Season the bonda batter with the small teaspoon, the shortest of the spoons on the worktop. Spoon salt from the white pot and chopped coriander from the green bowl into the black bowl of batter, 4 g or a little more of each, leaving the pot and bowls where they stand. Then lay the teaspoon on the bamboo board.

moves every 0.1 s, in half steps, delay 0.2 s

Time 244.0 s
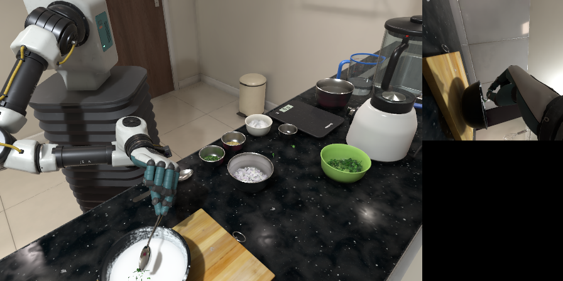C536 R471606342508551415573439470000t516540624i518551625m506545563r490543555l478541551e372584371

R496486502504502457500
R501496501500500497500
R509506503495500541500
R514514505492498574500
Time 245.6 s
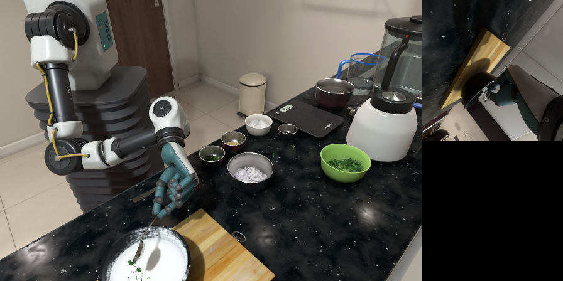C536 R470609342451519415576558469000t516540624i518551625m506545563r490543555l478541551e406613397

R496494513499492598500
R521490536498478585500
R565482571495454558500
R603476598496434531500
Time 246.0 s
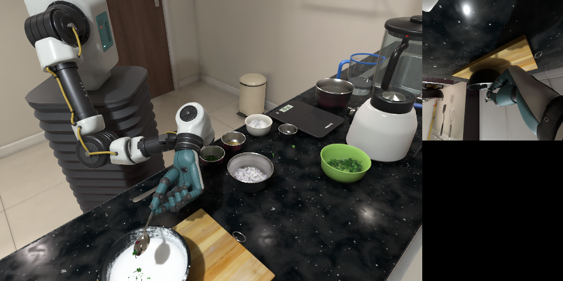C536 R471607344455486412526592472000t516540624i518551625m506545563r490543555l478541551e418615408

R623474609496424513500
R630480601497424503500
R635488590499422499500
R640494581500422503500
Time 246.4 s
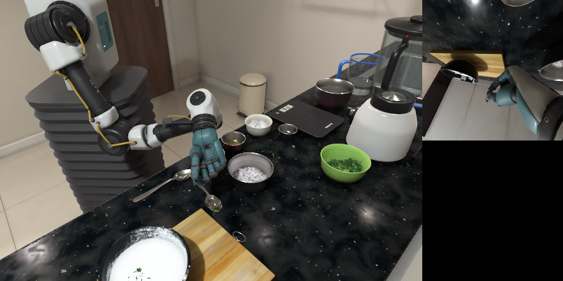C536 R496603364503480402524595481000t516540624i518551625m506545563r490543555l478541551e423619429

R643496575503422508500
R643498570508424524500
R635500563512428543500
R625502553514434562500t505522491
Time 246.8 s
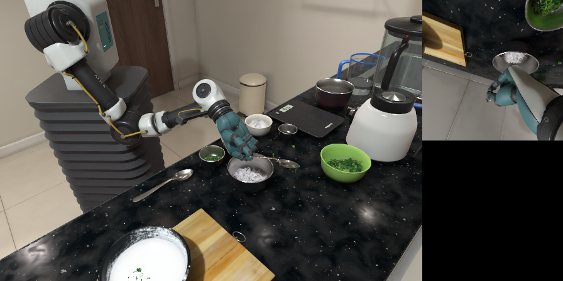C536 R526603380553485417523597497000t516540624i518551625m506545563r490543555l478541551e430617440

R612502544513442575500
R596500535511450573500
R578498528510460563500
R562496525509468552500
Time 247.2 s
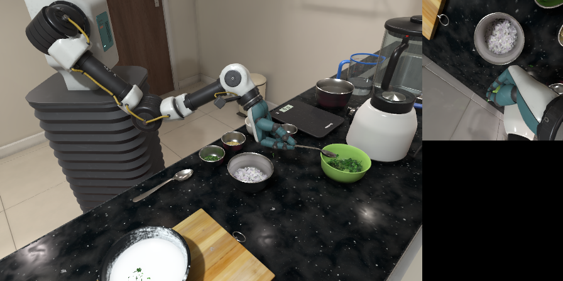C536 R551606390580523444476597505000t516540624i518551625m506545563r490543555l478541551e452601438

R535496516504482531500
R510496507502492513500
R497498503
hold
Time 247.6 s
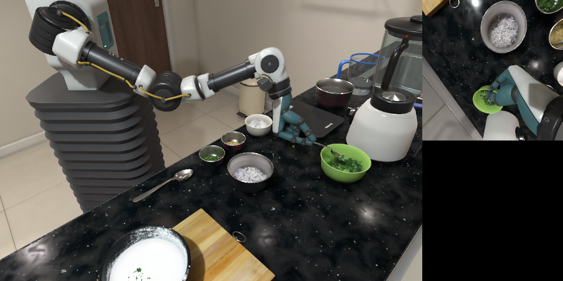C536 R560607394579544458452588503000t516540624i518551625m506545563r490543555l478541551e464587437

hold
hold
hold
hold
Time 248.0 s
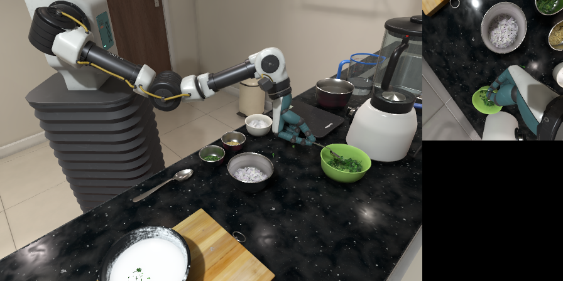C536 R559607394579544458452588503000t516540624i518551625m506545563r490543555l478541551e464587437

hold
hold
hold
hold
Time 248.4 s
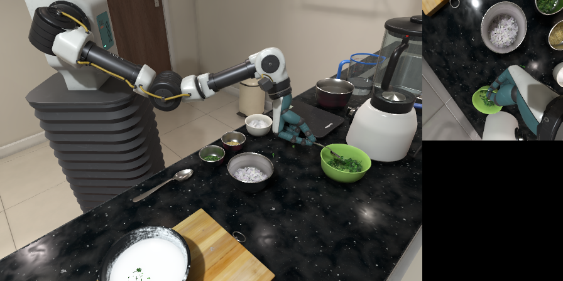C536 R559607394579544458452588503000t516540624i518551625m506545563r490543555l478541551e464587437

Ri503479490
hold
R504506496500498500500
R514522485500492500500
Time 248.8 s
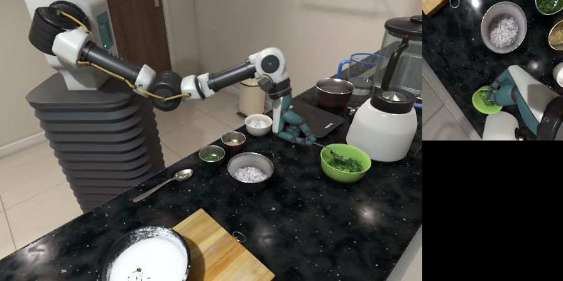C536 R559607394579544458452588503000t516541624i517552625m506545563r490543555l478541551e464587437

R518528484500490500500
R512526490499494501500
R506520500
R500520503499500501500
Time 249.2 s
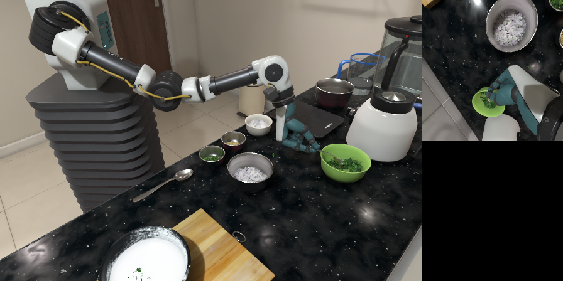C536 R563612391581545462452588501000t516541624i517552625m506545563r490543555l478541551e464586434

R502520504
R504522504501498496500
R510520504502498489500
R512518505502500486500
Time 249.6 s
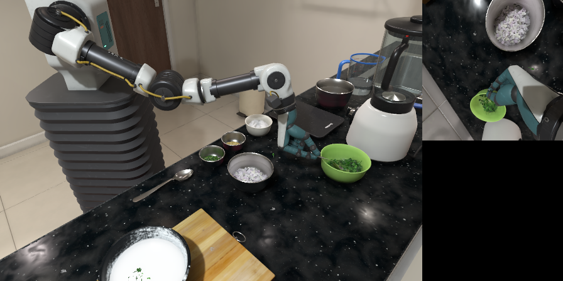C536 R564617392581545462452588500000t516541624i517552625m506545563r490543555l478541551e464586434

R512512505502500483500
R512512505505500480500
R503514503505500474500
R490514499506500467500
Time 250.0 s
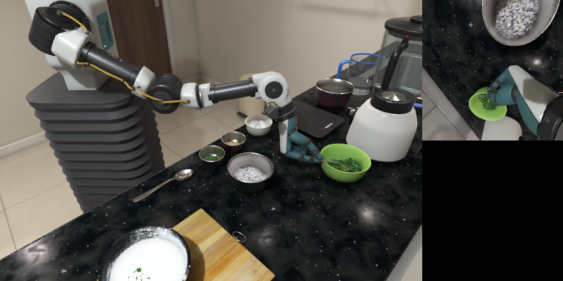C536 R567621392586536463462593503000t516541624i517552625m506545563r490543555l478541551e462589434

R482516499511502467500
R482510499517504470500
R485508502524504474500
R487510502527506476500
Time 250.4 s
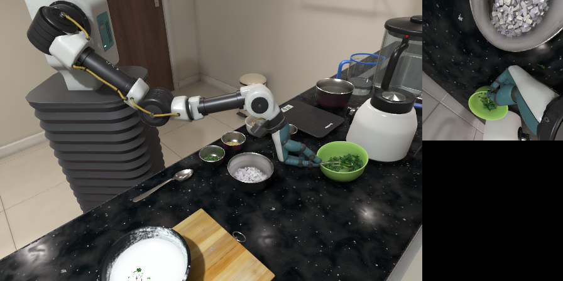C536 R565623392591520463483598511000t517541624i517552625m506545563r490543555l478541551e453600433

R493504502525506476500t503521491
R497498503517504475500
R500490503509502473500
R500486503497502470500
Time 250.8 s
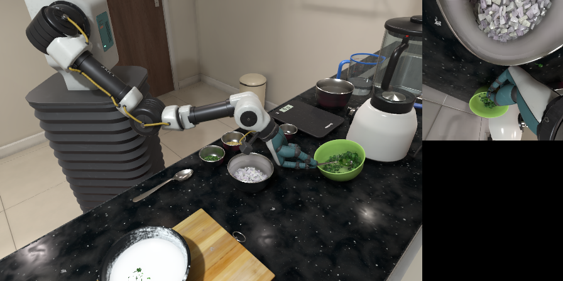C536 R564625392592511463500596527000t516541624i517552625m506545563r490543555l478541551e447606430

R500478503488502469500
R497474503479502472500
R493458507476508475500
R489444515482516478500
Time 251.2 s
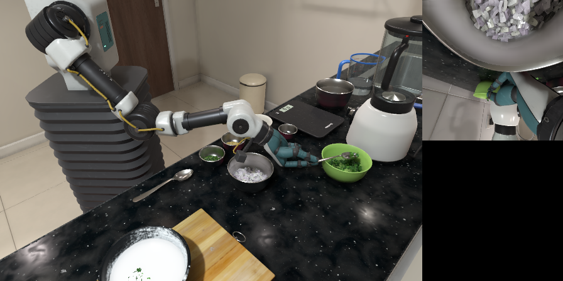C536 R564621392592490461519596522000t516541624i517552625m506545563r490543555l478541551e442610431

R489448517490516485500
R493468510
hold
hold
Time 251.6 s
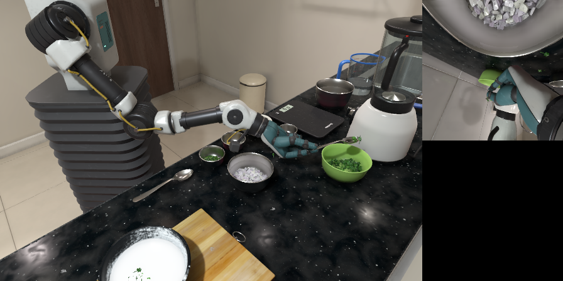C536 R562612394586477455531595511000t516541624i517552625m506545563r490543555l478541551e440611436

hold
R499496501499502499500
hold
hold
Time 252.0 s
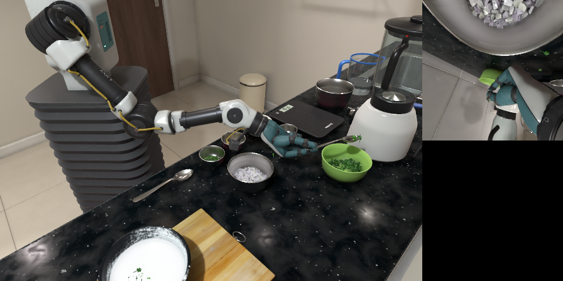C536 R562612393586477455531594511000t516541624i517552625m506545563r490543555l478541551e440611436

hold
hold
hold
hold
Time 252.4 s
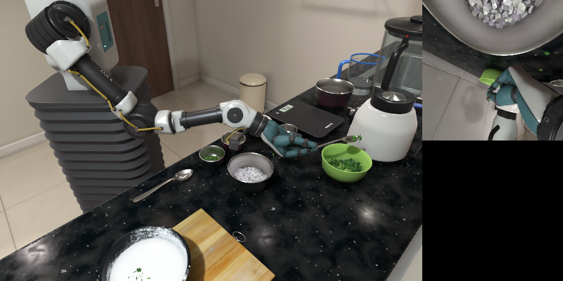C536 R562612393586477454531594510000t516541624i517552625m506545563r490543555l478541551e440611436

hold
R473488494500510500500
R446480488501522501500
R417472481501534501500
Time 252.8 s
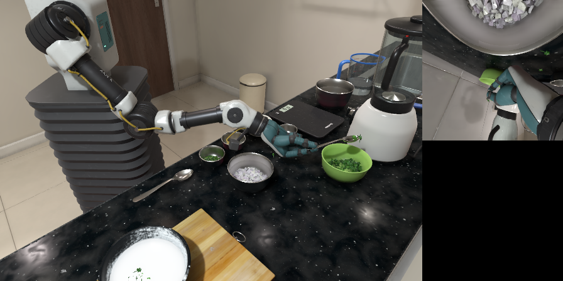C536 R561611393585477453531594510000t516541624i517552625m506545563r490543555l478541551e439612436

R406466475501542499500
R390464469501550499500
R385466465500554500500
R382472456500558500500
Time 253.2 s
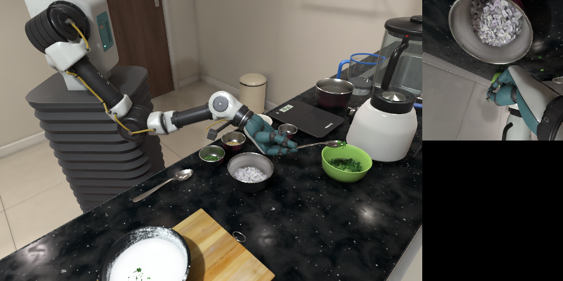C536 R542606387569478431532595502000t516541624i517552625m506545563r490543555l478541551e431616439

R383482449500562500500
R386490446501562499500
R386494444500564500500
R387496439499564499500
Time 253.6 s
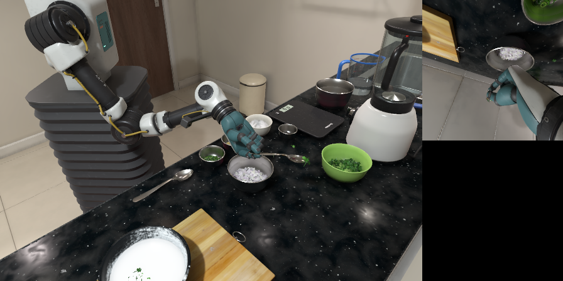C536 R518603376537479409530595491000t516541624i517552625m506545563r490543555l478541551e427619438

R389502435499564499500
R394510429499564499500
R398516422500564500500
R402518417500562497500
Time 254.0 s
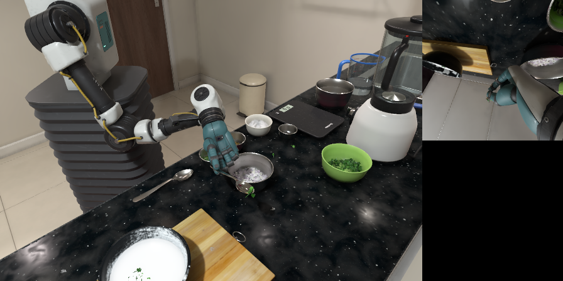C536 R492605360490478403523595477000t516541624i517552625m506545563r490543555l478541551e424619428

R409520419503560491500
R431516433503548470500
R457510455504534446500
R484504479501518428500
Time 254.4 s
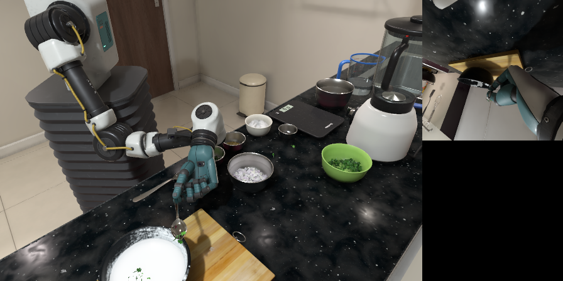C536 R476609346457482412522593471000t516541624i517552625m506545563r490543555l478541551e423615412

R503498494500506418500
R510494501498500414500
R510494501498498417500
R507492501498498417500
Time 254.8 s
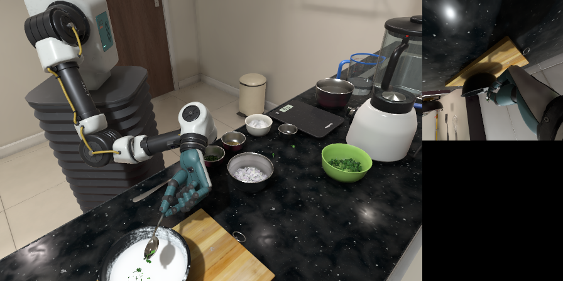C536 R474611343448510415564570469000t516541624i517552625m506545563r490543555l478541551e415614404

R504490501498500417500
R500488503498500417500
R500488503497500415500
R500488503497500418500
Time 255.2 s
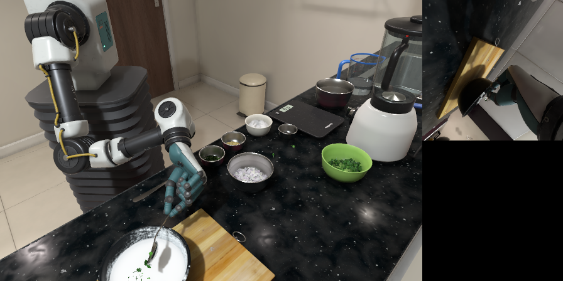C536 R476610343462536415592522469000t516541624i517552625m506545563r490543555l478541551e399613395

R500490503499500425500
R502494504501500452500
hold
R503498503500500497500
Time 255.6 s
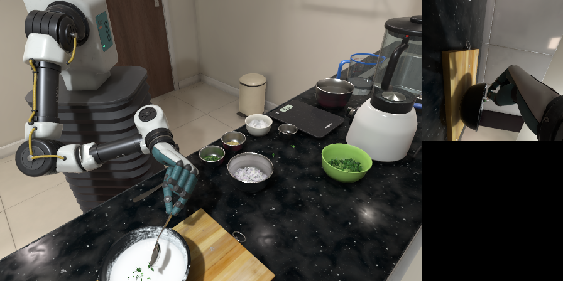C536 R477610343484549414592476469000t516541624i517552625m506545563r490543555l478541551e385607388

R501498501
hold
hold
hold
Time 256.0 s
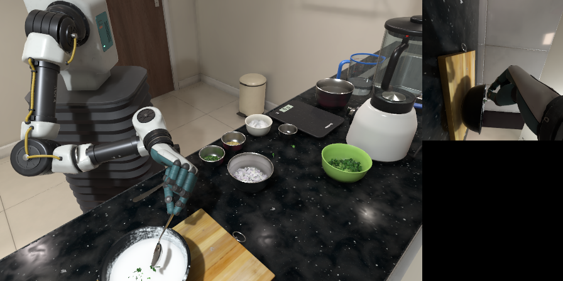C536 R477610343484549415592475469000t516541624i517552625m506545563r490543555l478541551e385606387

hold
hold
hold
hold
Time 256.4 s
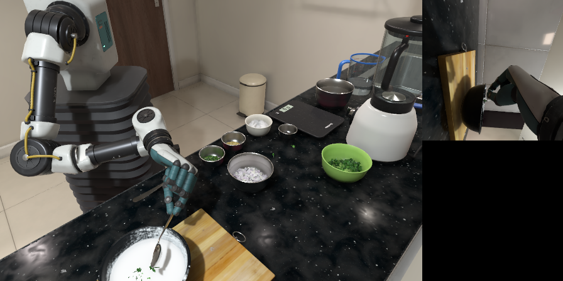C536 R477610343484549415592475469000t516541624i517552625m506545563r490543555l478541551e385606387

R494488503499500469500
R490480502499498439500
R487476502500498421500
R486476501504500416500
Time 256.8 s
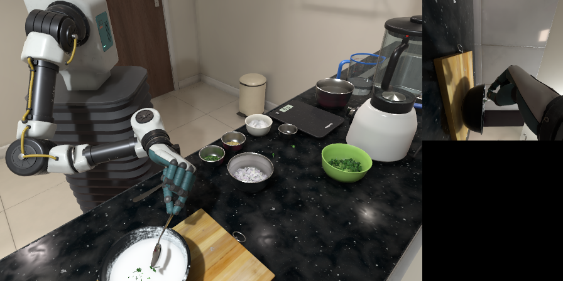C536 R477608343494551414585458469000t516541624i517552625m506545563r490543555l478541551e379602383

R487476502508502415500
R492480503506500435500
R497488503503500467500
R504498501498500511500
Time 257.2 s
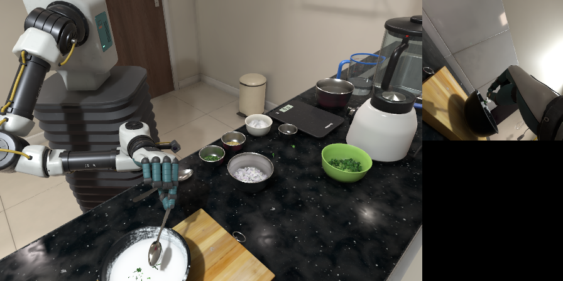C536 R475604343522550416552421467000t516541624i517552625m506545563r490543555l478541551e373594378

R511508502493500551500
R516514504492500574500
R514514505495500579500
R513512504499500581500t505521491i504478489
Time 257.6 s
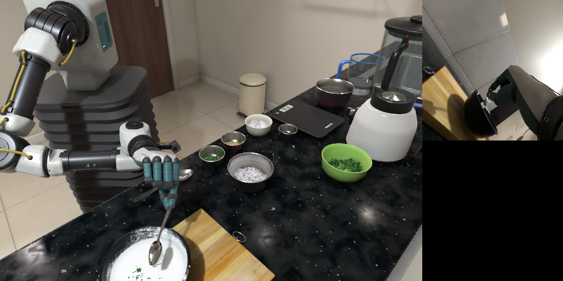C536 R476606343510551415570436469000t516541624i517552625m506545563r490543555l478541551e375597379

R509510503502500581500
R507508501500502582500
R504506501499500586500
R503504503501500591500
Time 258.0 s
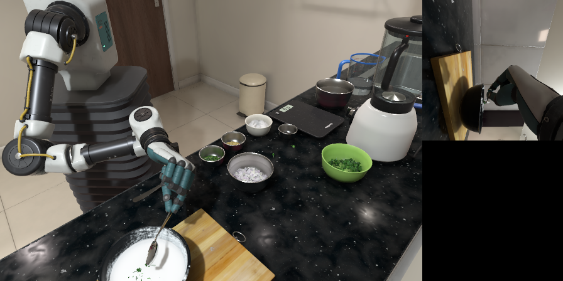C536 R476609343476547415594489468000t516541624i517552625m506545563r490543555l478541551e387607387

R499504504502500592500
R496502504502500595500
R493500502502500598500
R490498502502500598500
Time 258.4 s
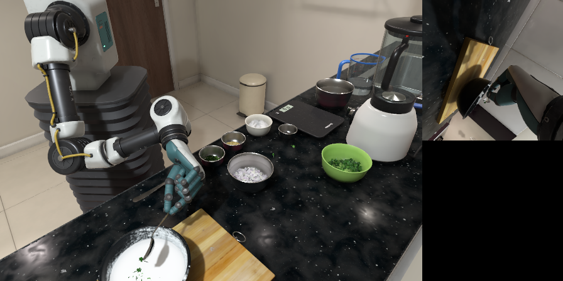C536 R475609343455528415585541468000t516541624i517552625m506545563r490543555l478541551e407614399

R489498506501498596500
R492496512499494595500
R511490529496482586500
R553482563494458563500
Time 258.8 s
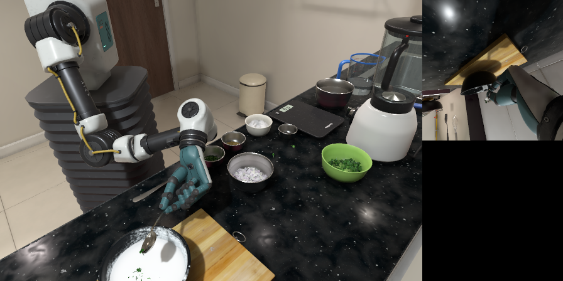C536 R474608344449494414541586469000t516541624i517552625m506545563r490543555l478541551e421614407

R593476594496438537500
R616474607498426517500
R626478603497422506500
R632486593497418500500
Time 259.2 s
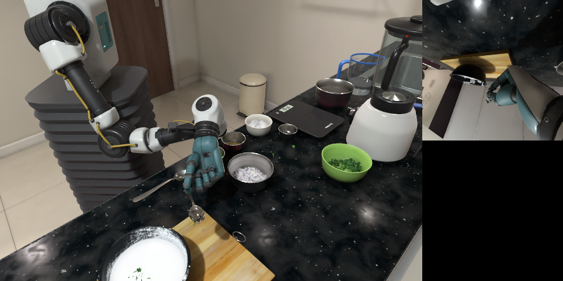C536 R491604360487479403522595477000t516541624i517552625m506545563r490543555l478541551e426618425

R638492584500418503500
R642496577503418508500
R637498570508424521500
R631500561512428543500
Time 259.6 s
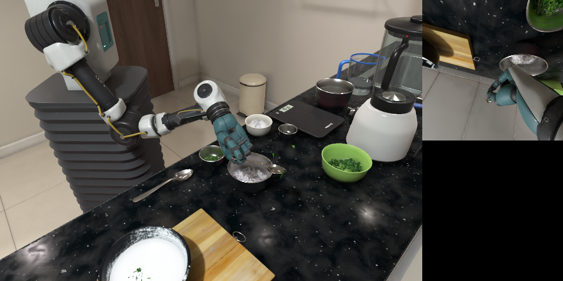C536 R521603377541480411528596492000t516541624i517552625m506545563r490543555l478541551e429618439

R621500552514434562500
R608500543513442572500
R590500535511452573500
R576498530508460565500
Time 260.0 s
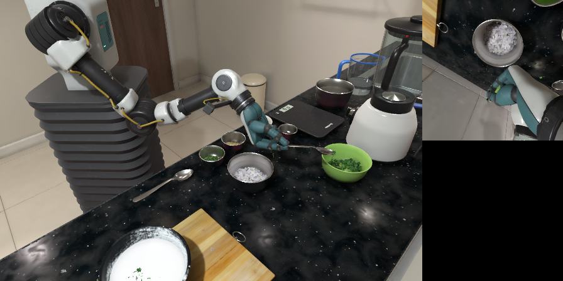C536 R547605389577510437491599505000t516541624i517552625m506545563r490543555l478541551e446607440

R562498525508468553500
R536498514505480532500
R513494507
Rt503521491
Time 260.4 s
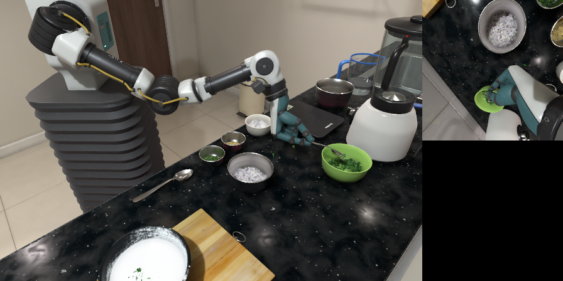C536 R560606395579542457454589503000t516541624i517552625m506545563r490543555l478541551e463587437

R496494502500500500500
hold
R499496501
hold
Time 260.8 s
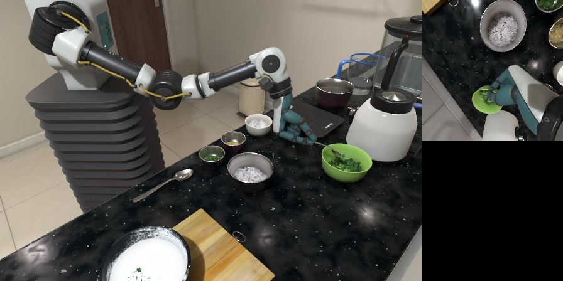C536 R560607395579544457453588503000t515541624i517552625m506545563r490543555l478541551e464586437

hold
hold
hold
hold
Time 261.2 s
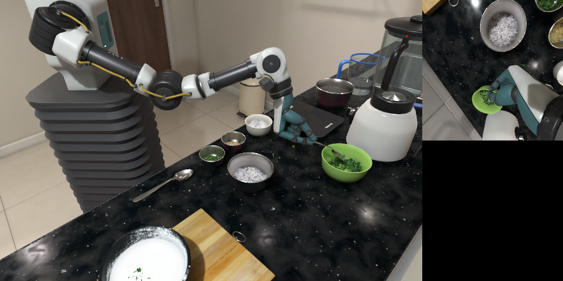C536 R560607395579544457453588503000t515541624i517552625m506545563r490543555l478541551e464586437

hold
R506508505500512503500
R512518508500524506500
R512522511500524506500
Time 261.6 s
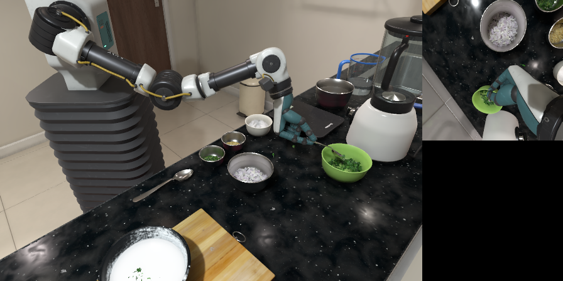C536 R561607395578544455452588505000t515541624i517552625m506545563r490543555l478541551e465585437

R506520508499516504500
R502520504500508503500
R501520501
R501522501
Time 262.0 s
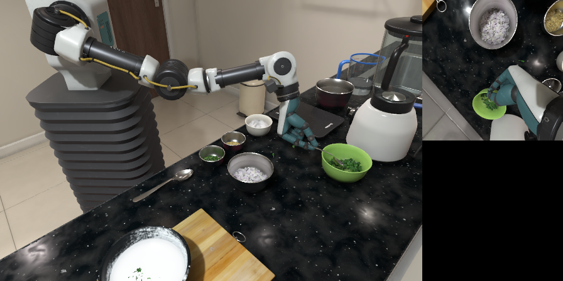C536 R563613395570547446450586511000t515541624i517552625m506545563r490543555l478541551e468579439

R504522501500498497500
R509518503500498492500
R511518502499500486500
R514516502499500483500
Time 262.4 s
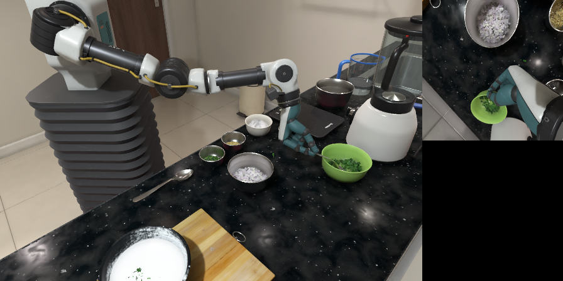C536 R564618395571546446452587511000t515541624i517552625m506545563r490543555l478541551e468579439

R514514502499500480500
R507514501500500476500
R496516502500500470500
R487516502502500466500
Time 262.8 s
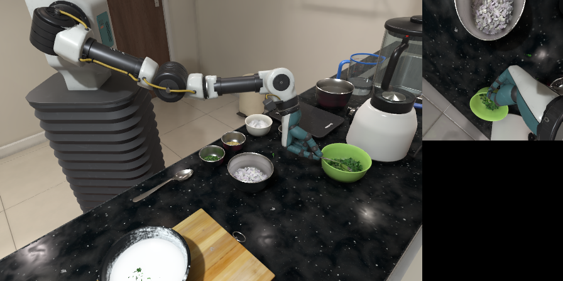C536 R567621395576536446464593511000t515541624i517552625m506545563r490543555l478541551e466583439

R482514502504502463500
R482512502511504464500
R485510505517506467500
R490506505517506470500
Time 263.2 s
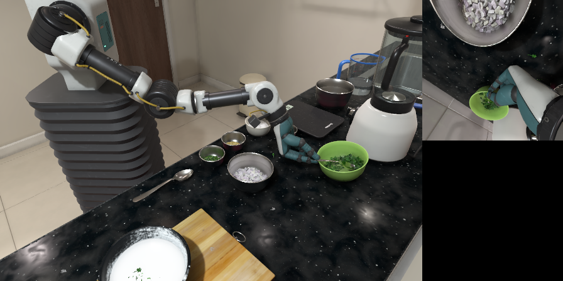C536 R565624395582519446488598515000t515541624i517552625m506545563r490543555l478541551e455598439

R494502503513504471500
R500492503504502469500
R503482503495502468500
R500478500483500471500
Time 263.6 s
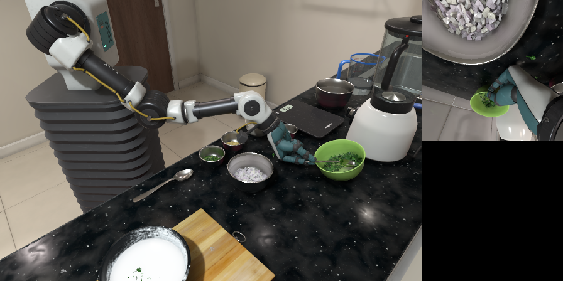C536 R564624395583506444509597524000t515541624i517552625m506545563r490543555l478541551e449605438

R496472499475496477500
R490454493477486478500
R485436486482480481500
R487450488491484486500
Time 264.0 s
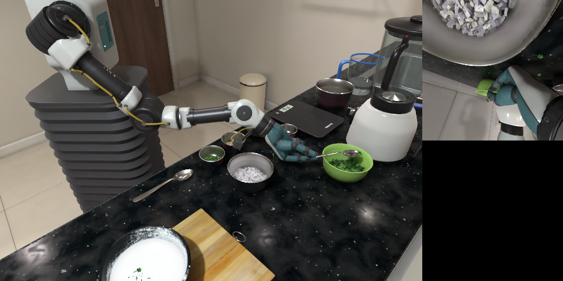C536 R564618395584484448526596513000t515541624i517552625m506545563r490543555l478541551e443609439

R493476496
hold
hold
R500496503
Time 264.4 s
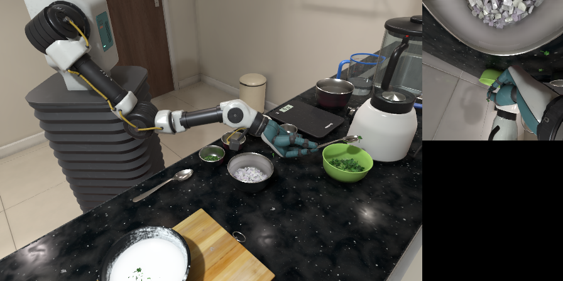C536 R562612393586477455530595511000t515541624i517552625m506545563r490543555l478541551e440611436

hold
hold
hold
hold
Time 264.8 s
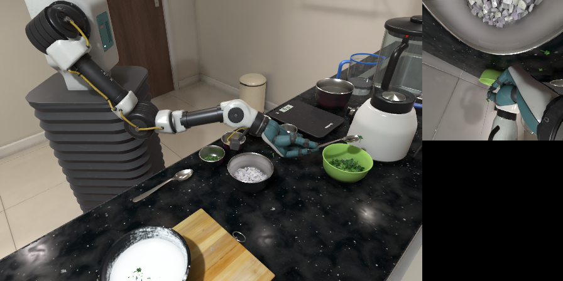C536 R563612393586478455530595511000t515541624i517552625m506545563r490543555l478541551e441611436

hold
hold
hold
hold
